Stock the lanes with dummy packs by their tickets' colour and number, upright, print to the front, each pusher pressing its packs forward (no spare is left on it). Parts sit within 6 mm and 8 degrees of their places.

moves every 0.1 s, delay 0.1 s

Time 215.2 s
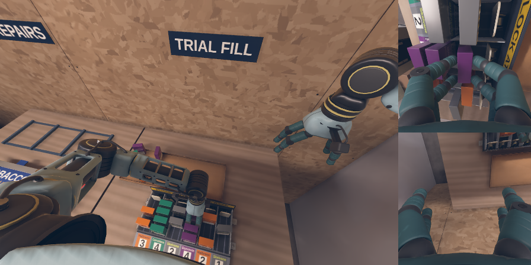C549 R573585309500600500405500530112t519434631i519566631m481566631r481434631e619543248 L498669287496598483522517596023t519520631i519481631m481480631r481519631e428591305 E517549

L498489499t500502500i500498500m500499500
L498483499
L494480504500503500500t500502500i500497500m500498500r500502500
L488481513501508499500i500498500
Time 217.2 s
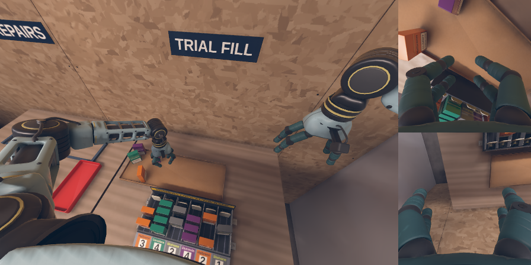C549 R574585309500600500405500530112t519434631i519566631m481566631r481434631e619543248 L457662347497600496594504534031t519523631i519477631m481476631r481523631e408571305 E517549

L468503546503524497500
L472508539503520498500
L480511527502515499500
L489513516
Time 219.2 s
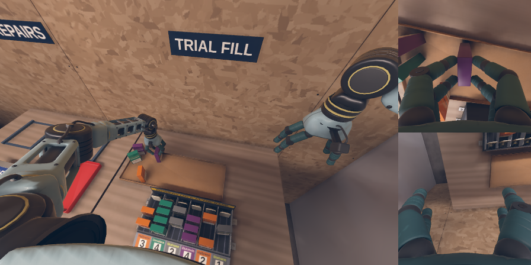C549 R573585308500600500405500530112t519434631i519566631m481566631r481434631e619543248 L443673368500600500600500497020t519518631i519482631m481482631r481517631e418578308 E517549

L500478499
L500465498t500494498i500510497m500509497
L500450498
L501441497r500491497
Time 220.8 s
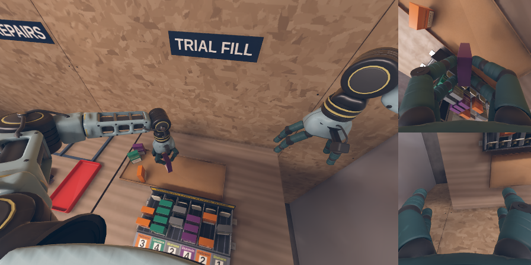C549 R574585309500600500405500530112t519434631i519566631m481566631r481434631e619543248 L467644336495600494584507553017t519516630i519483631m481483630r481516630e405565304 E517549

L535500452497475503500
L535501452497475503500e518509510
L535501453498475503500e521509511
L535501453498475502500
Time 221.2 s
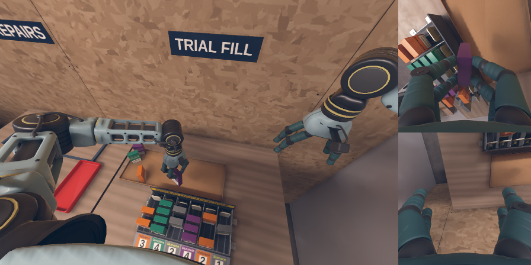C549 R573585309500600500405500530112t519434631i519566631m481566631r481434631e619543248 L479644320494599490565512575017t519516630i519483631m481483630r481516630e410568307 E517549

L535501453498474502500
L534500453497475502500
L532500456497476502500
L528500460498479502500
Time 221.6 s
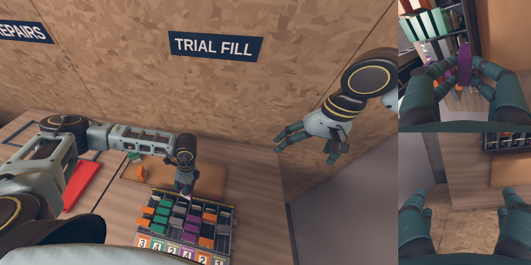C549 R573585309500600500405500530112t519434631i519566631m481566631r481434631e619543248 L492645303495599485537515592017t519516630i519483631m481483630r481516630e420574311 E517549

L522501469498484501500
L515500479499489501500
L507500488
L502499495500497500500
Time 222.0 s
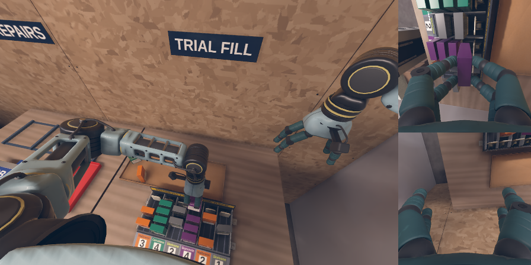C549 R573585309500600500405500530112t519434631i519566631m481566631r481434631e619543248 L498645295496599483522517596017t519516630i519483631m481483630r481516630e425577312 E517549

hold
hold
hold
L500505499
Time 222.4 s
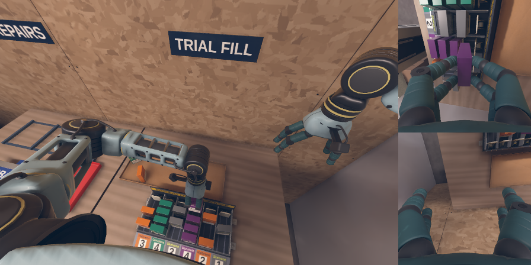C549 R573585309500600500405500530112t519434631i519566631m481566631r481434631e619543248 L498645294496599483521517596017t519516630i519483631m481483630r481516630e425577312 E517549

L500511499
L499522499
L499532499
L499541499
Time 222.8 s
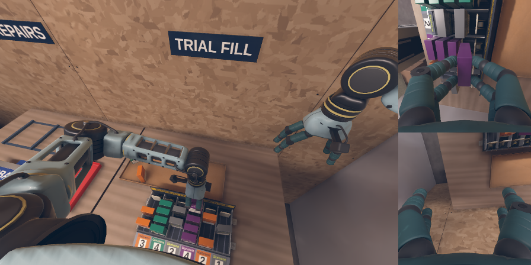C549 R573585309500600500405500530112t519434631i519566631m481566631r481434631e619543248 L498650294496598483521517596017t519516630i519483631m481483630r481516630e426579311 E517549

L499544499
L499541499
L499535499
L499524498
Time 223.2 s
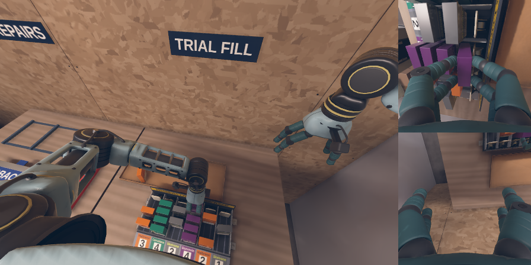C549 R573585309500600500405500530112t519434631i519566631m481566631r481434631e619543248 L498664294496598483521518596017t519516630i519483631m481483630r481516630e428584309 E517549

L499514499t500496499i500508498m500507498r500493498
L499506500t500499499i500503499m500502499r500498499e503499501
Lt500501500i500499500m500499500r500501500
Lt500503500i500497500m500497500r500503500
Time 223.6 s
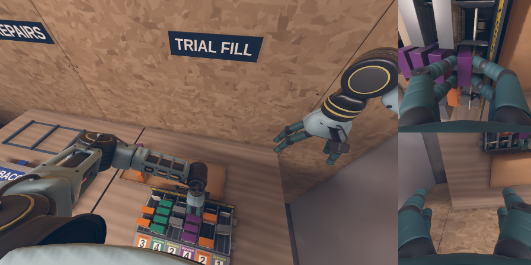C549 R573585309500600500405500530112t519434631i519566631m481566631r481434631e619543248 L498669294496599483521517596018t519517630i519483631m481482631r481517631e429587308 E517549

L500499499t500503500i500496500m500497500r500503500
L500496499
L499492498t500502500r500502500
L498486498500501500500m500499500r500502500
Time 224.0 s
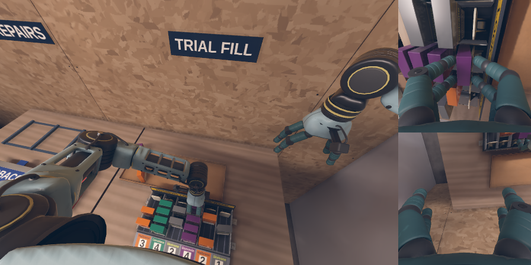C549 R573585309500600500405500530112t519434631i519566631m481566631r481434631e619543248 L498668294496599483521517596026t519521630i519479631m481479631r481520631e429586308 E517549

L495481499500502500500t500503500i500498500m500497500r500503500
L487480504500506499500i500498500r500503500
L477483511501510499500i500498500
L465490519502516498500
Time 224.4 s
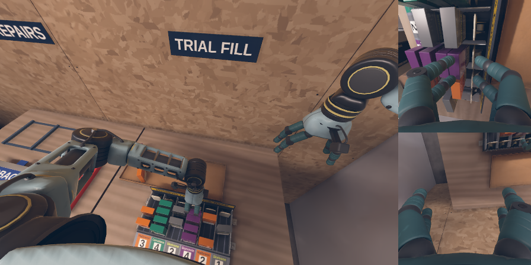C549 R573585309500600500405500530112t519434631i519566631m481566631r481434631e619543248 L495662296496599484527516595030t519523630i519477631m481477631r481523631e425582309 E517549

L456496525502521498500
L450499528502524498500
L448500530502525498500
L449500530503525498500
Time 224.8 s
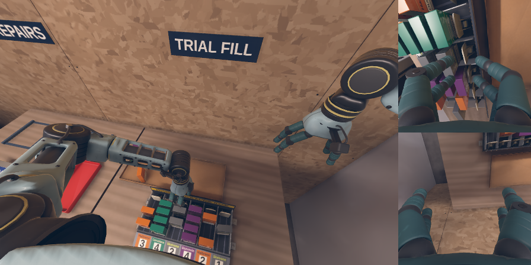C549 R573585309500600500405500530112t519434631i519566631m481566631r481434631e619543248 L482661304496599487548514587031t519524630i519476631m481476631r481523631e416577307 E517549

L449500530503525498500
L449500530503525498500
L449500530503525497500
L449500530503525497500
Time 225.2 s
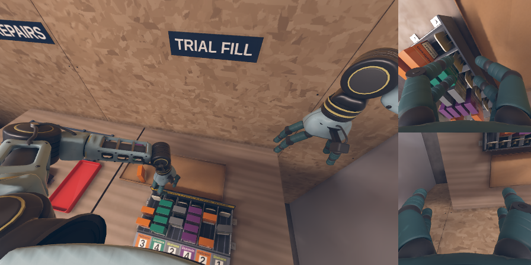C549 R574585309500600500405500530112t519434631i519566631m481566631r481434631e619543248 L462662316496600492574509567031t519524630i519476631m481476631r481523631e401569300 E517549

L449500530503525497500
L449501530503525498500
L449501530503525498500
L449500530503525498500
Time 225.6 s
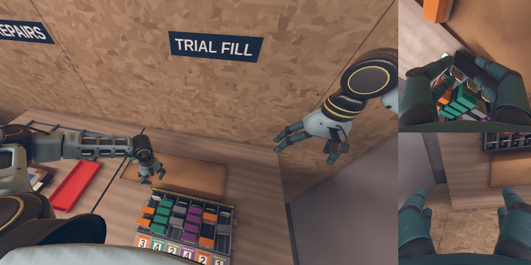C549 R574585309500600500405500530112t519434631i519566631m481566631r481434631e619543248 L447662325497600495588505546031t519524630i519476631m481476631r481523631e395566295 E517549

L451501529503525498500
L457505525503522498500
L465510520502518498500
L476512513502512499500
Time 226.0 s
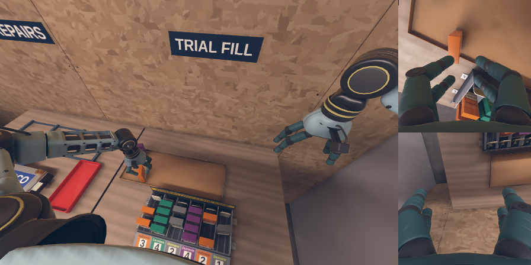C549 R574585309500600500405500530112t519434631i519566631m481566631r481434631e619543248 L432663335499600499598501521031t519524630i519476631m481476631r481523631e391563290 E517549

L487511507
L495507502
hold
hold
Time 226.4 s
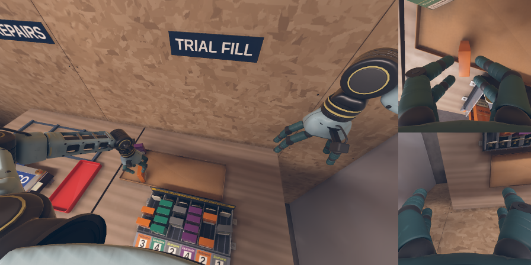C549 R574585309500600500405500530112t519434631i519566631m481566631r481434631e619543248 L427667338500600500599500513031t519524630i519476631m481476631r481523631e391564290 E517549

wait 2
L501500499
L501503499
L500508498500501500500e505501507
L499512498
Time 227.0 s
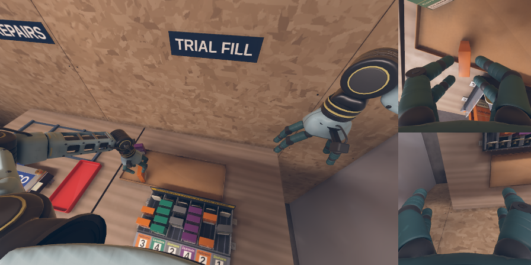C549 R574585309500600500405500530112t519434631i519566631m481566631r481434631e619543248 L427668338500600500599500513031t519524630i519476631m481476631r481523631e391564291 E517549

L500516498
L500515499t500496500i500505500m500504500r500496500
L501510499
L500504499r500496500
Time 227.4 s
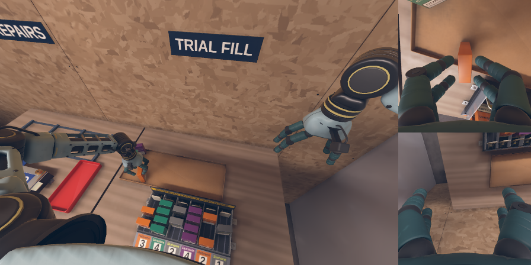C549 R574585309500600500405500530112t519434631i519566631m481566631r481434631e619543248 L427672338500600500599500512030t519523630i519477631m481477631r481523631e393565292 E517549

Lt500496500i500504500m500504500r500496500
L500498498i500504500m500504500r500496500
L500494499t500496500
L500485499t500499500i500503499
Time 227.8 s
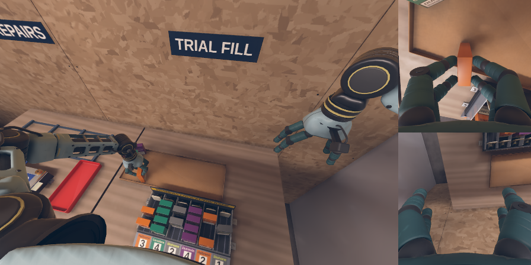C549 R574585309500600500405500530112t519434631i519566631m481566631r481434631e619543248 L426673338500600500599500512020t519518631i519482631m481482631r481518631e393565293 E517549

L501473499t500497499i500508497m500507498r500493498
L500458498t500494497i500512495m500510496r500490496
L501445498i500511496
L502440497499498500500i500510497
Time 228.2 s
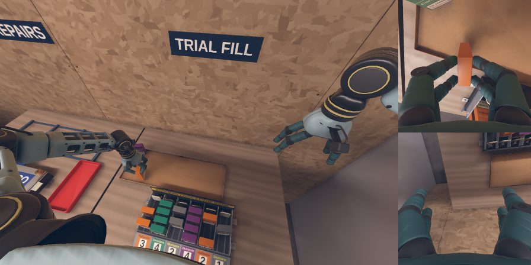C549 R574585309500600500405500530112t519434631i519566631m481566631r481434631e619543248 L427666338500600500599500512018t519517630i519484630m481483631r481517631e391562290 E517549

L504444494499495500500i500509497
L507456489499490501500t500495499
L511471484499485501500
L515485480498480502500
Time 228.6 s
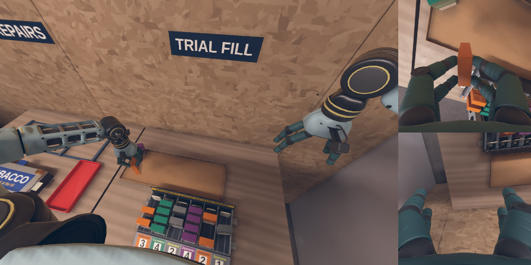C549 R574585309500600500405500530112t519434631i519566631m481566631r481434631e619543248 L427647337500600500599500517017t519517630i519484630m481483630r481517630e386557283 E517549

L517494477497477502500
L518499475497476502500
L518501475498475502500
L518501474498475502500
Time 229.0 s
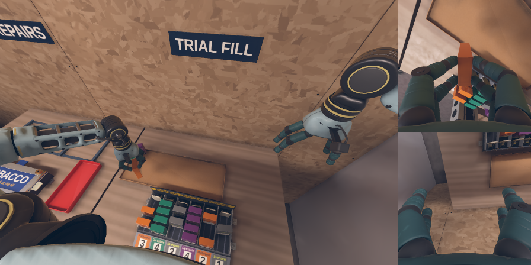C549 R574585309500600500405500530112t519434631i519566631m481566631r481434631e619543248 L433644330498600498591503541017t519517630i519484630m481483630r481517630e385556281 E517549

L518501474498475502500
L518501474498475502500
L518501474498475502500
L518501474498475502500
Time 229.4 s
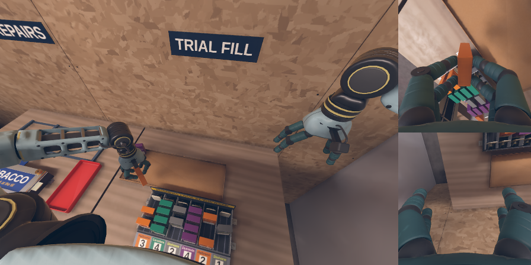C549 R574585309500600500405500530112t519434631i519566631m481566631r481434631e619543248 L439644321497600495575506565017t519517630i519484630m481483630r481517630e385557282 E517549

L518501474498475502500
L518500475498475501500
L518500475498475501500
L517500475498476502500
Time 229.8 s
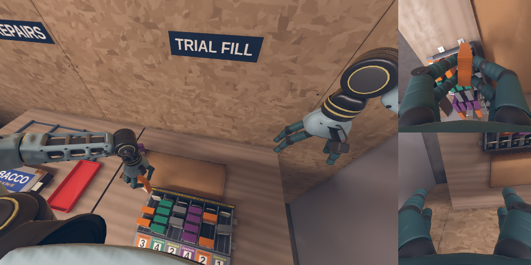C549 R574585309500600500405500530112t519434631i519566631m481566631r481434631e619543248 L444645313496600492553509584017t519517630i519484630m481483630r481517630e386558283 E517549

L516501477498477502500
L513501481498481502500
L510500486499486501500
L506500491
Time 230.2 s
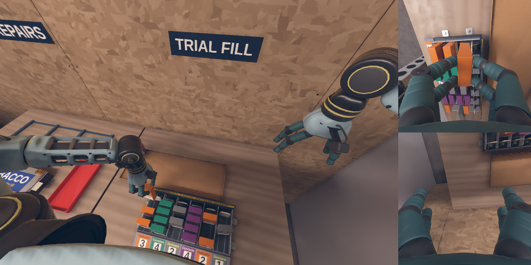C549 R574585309500600500405500530112t519434631i519566631m481566631r481434631e619543248 L450645305497599489528512595017t519517630i519484630m481483630r481517630e387559285 E517549

L503499495500496500500
hold
hold
hold
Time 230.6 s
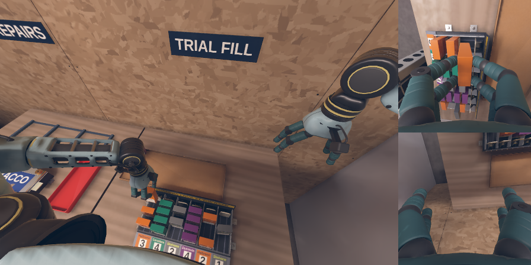C549 R574585309500600500405500530112t519434631i519566631m481566631r481434631e619543248 L451645303497599488521512597017t519517630i519484630m481483630r481517630e387560285 E517549

L499504500
L499511500
L499522499e506505509
L500532499
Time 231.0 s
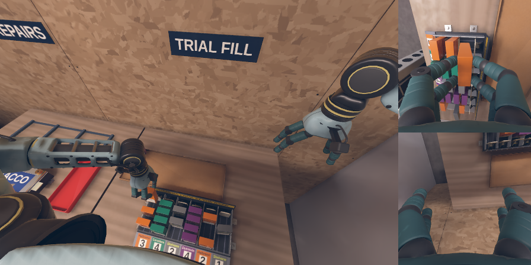C549 R574585309500600500405500530112t519434631i519566631m481566631r481434631e619543248 L451648303497599488521512597017t519517630i519484630m481483630r481517630e388561286 E517549

L500540500
L500544500
L500541499
L500534498
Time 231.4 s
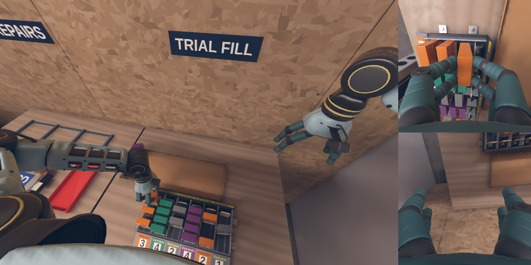C549 R574585309500600500405500530112t519434631i519566631m481566631r481434631e619543248 L451661304497599488521513597017t519517630i519484630m481483630r481517630e391564290 E517549

L500523498
L500514499t500496499i500507498m500506498r500493498
Lt500499499i500502499m500502499r500498499
Lt500501500i500499500m500499500r500501500
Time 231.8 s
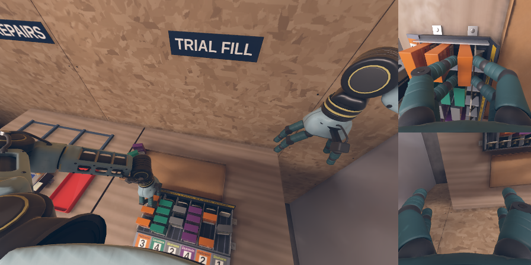C549 R574585309500600500405500530112t519434631i519566631m481566631r481434631e619543248 L451669304497599488521512597018t519518630i519483631m481483630r481517630e394568293 E517549

Lt500503500i500497500m500497500r500503500
L500499500t500503500
L500496499i500498500r500502500
L500492499i500497500m500499500r500502500
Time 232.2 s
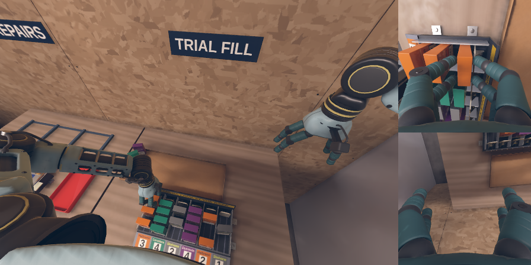C549 R574585309500600500405500530112t519434631i519566631m481566631r481434631e619543248 L451669304497599488521512597024t519521630i519481631m481480630r481520630e394568293 E517549

L500485496m500498500r500502500
L501479495498500500500t500507501i500492501m500493501r500507501
L505476490494500501500t500519501i500481501m500481501r500519501
L509478487489500502500t500529500i500471500m500470500r500530500
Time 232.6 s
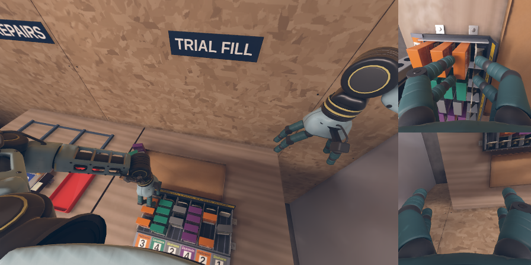C549 R574585309500600500405500530112t519434631i519566631m481566631r481434631e619543248 L451664303497599487521513597033t519525631i519476631m481476631r481524631e393566292 E517549

L513482483484500504500t500535500i500463500m500463500r500537500
L516486481481500504500t500527499i500470499m500470499r500530499e518504520
L514490483483500504500t500517499m500481499
L511492487487501503500
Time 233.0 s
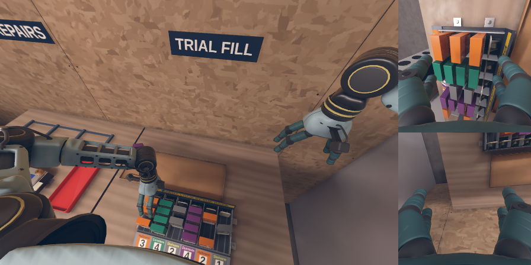C549 R574585309500600500405500530112t519434631i519566631m481566631r481434631e619543248 L456658297493595470520531593107t519562631i519439632m481440632r481561632e395566295 E517549

Lt500502500
hold
hold
hold
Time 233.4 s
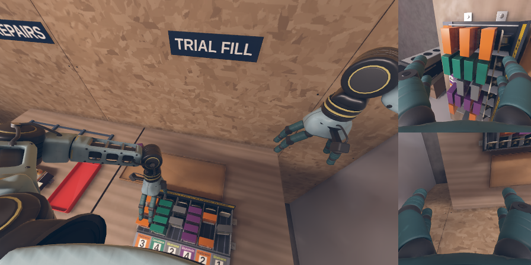C549 R573585309500600500405500530112t519434631i519566631m481566631r481434631e619543248 L457656295491592462520539590112t519566631i519434631m481434631r481565631e398567298 E517549

L500500499
hold
hold
L500504499
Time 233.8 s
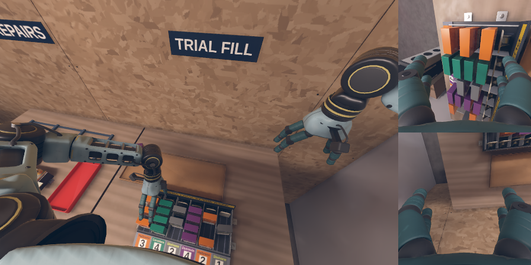C549 R574585309500600500405500530112t519434631i519566631m481566631r481434631e619543248 L457656295491592462520539590112t519566631i519434631m481434631r481565631e398567298 E517549

L500509499
L500517499
L500522499
L499526498
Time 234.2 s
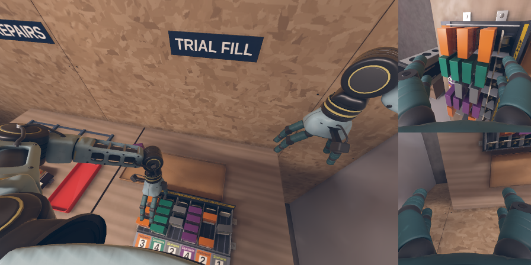C549 R574585309500600500405500530112t519434631i519566631m481566631r481434631e619543248 L457660295491592462520539590112t519566631i519434631m481434631r481565631e399568299 E517549

L499526497
L499522494
L498516491
L498509488
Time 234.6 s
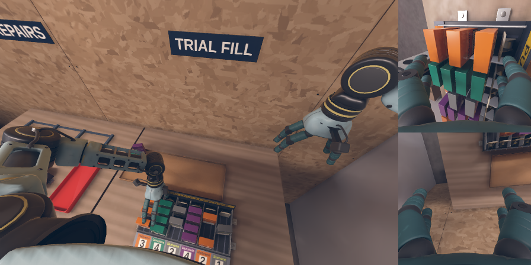C549 R574585309500600500405500530112t519434631i519566631m481566631r481434631e619543248 L457669293491592462520540590112t519566631i519434631m481434631r481565631e402573300 E517549

L497504488
L498501489500499500500
L498500491r500499501
L499496496t500497501
